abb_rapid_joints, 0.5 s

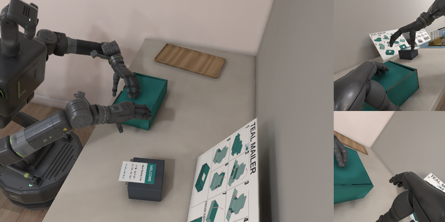R joints 119 45 -79 85 97 -45 -2, 700 -127 928, 31 30 -90, 65 63 43, 96, tips 16 -11 123, 21 103 125, 4 105 125, -13 106 122, -28 102 104. L joints 77 41 -40 119 60 -58 45, 577 51 869, 18 -60 -78, -84 33 -44, 96, tips 15 12 123, 21 -106 124, 4 -107 126, -13 -106 122, -28 -104 102. Torso joints 80. Base. Camera 979 -756 1674, -17 68 -71, 96 28 4
T_ROB_R: MoveAbsJ [118.5,44.6,-78.7,85.4,97.0,-45.0,-2.4], vmax, fine, tool0;
T_ROB_R: g_MoveTo 96.0;
T_ROB_R: Set_thumb [15.6,-10.8,123.5];
T_ROB_R: Set_index [21.2,102.8,124.9];
T_ROB_R: Set_middle [4.0,105.3,125.4];
T_ROB_R: Set_ring [-12.6,105.7,122.1];
T_ROB_R: Set_little [-27.5,101.7,103.8];
T_ROB_L: MoveAbsJ [77.2,41.1,-39.6,119.0,59.8,-57.9,45.1], vmax, fine, tool0;
T_ROB_L: g_MoveTo 96.0;
T_ROB_L: Set_thumb [15.3,12.1,122.9];
T_ROB_L: Set_index [21.2,-105.6,123.8];
T_ROB_L: Set_middle [4.2,-106.6,125.5];
T_ROB_L: Set_ring [-12.8,-105.7,121.7];
T_ROB_L: Set_little [-27.8,-104.5,102.0];
Set_torso [79.9];
Set_base [0.0,0.0,0.0];

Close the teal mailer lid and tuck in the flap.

T_ROB_R: MoveAbsJ [115.6,57.6,-79.0,100.0,79.9,-33.3,13.9], vmax, fine, tool0;
T_ROB_R: g_MoveTo 53.4;
T_ROB_R: Set_thumb [15.0,13.2,124.5];
T_ROB_R: Set_index [21.1,76.0,125.2];
T_ROB_R: Set_middle [4.1,81.2,125.3];
T_ROB_R: Set_ring [-12.6,83.5,121.8];
T_ROB_R: Set_little [-27.2,80.1,109.2];
T_ROB_L: MoveAbsJ [85.8,41.6,-38.6,111.9,74.2,-64.7,34.3], vmax, fine, tool0;
T_ROB_L: Set_thumb [15.0,11.7,123.5];
T_ROB_L: Set_index [21.2,-105.8,123.6];
T_ROB_L: Set_middle [4.3,-106.6,125.5];
T_ROB_L: Set_ring [-14.2,-84.9,124.5];
T_ROB_L: Set_little [-27.9,-105.1,102.3];
Set_base [0.1,0.0,0.0];
